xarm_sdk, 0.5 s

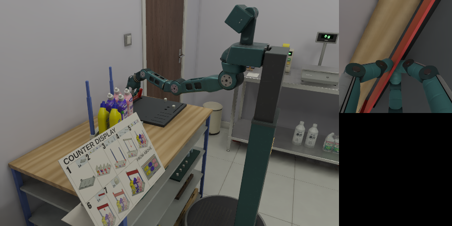R 800 -145 85, 34 -16 -93, -94 -3 -34, 1, tips 0 -13 152, 5 3 152, -7 4 152. Base. Camera -193 1264 718, 40 -82 -41, -89 -45 2
arm.set_servo_cartesian([799.8, -145.3, 85.2, -159.9, -9.4, -91.4])
arm.set_gripper_position(7)
arm.move_thumb(0.0, -12.8, 152.0)
arm.move_index(5.3, 3.1, 151.6)
arm.move_middle(-6.7, 3.9, 151.9)
base.move(0.0, 0.0, 0.0)

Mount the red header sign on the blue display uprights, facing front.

arm.set_servo_cartesian([785.2, -128.3, 126.4, -162.2, -9.4, -89.9])
arm.set_gripper_position(209)
arm.move_thumb(0.0, 16.5, 131.9)
arm.move_index(-28.0, -16.1, 118.4)
arm.move_middle(27.5, -16.3, 118.8)
